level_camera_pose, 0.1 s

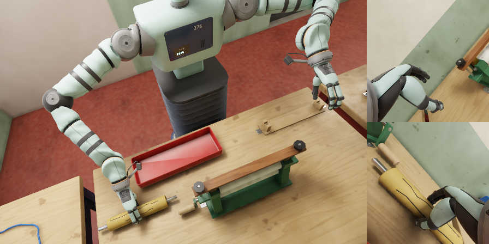R -281 772 178, 9 97 -24, 33 -25 -91, 40, tips 13 13 104, 18 65 105, 4 67 105. L 365 539 434, 8 93 -37, -20 38 90, 59, tips 13 -3 104, 18 -75 105, 4 -75 105. Base. Camera 796, -12 80 59, 99 15 0
R430693295509597476533475409040t500500500i500500500m500500500 L591635359508593463480538590059t500500500i500500500m500500500 B500500500

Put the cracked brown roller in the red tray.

R430693294508597476533475409023t502526493i499483496m500493498 L591635358508593463480538591060i500499500
